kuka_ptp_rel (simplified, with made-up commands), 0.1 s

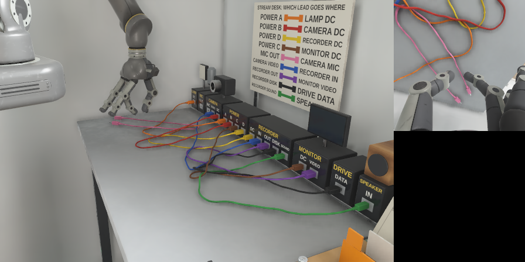R joints -43 40 -25 116 -138 -36 2, 499 180 938, -2 0 -100, -100 -4 2, 20, tips 0 -23 176, 30 124 157, 0 21 178, -30 123 159. Torso joints 879. Base. Camera -112 -824 1267, 62 71 -34, 75 -66 0

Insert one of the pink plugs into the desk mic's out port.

PTP_REL {A1 -1.70, A2 -0.26, A3 1.14, A4 0.08, A5 -1.79, A6 0.59, A7 -3.04}
GRIP(20.8)
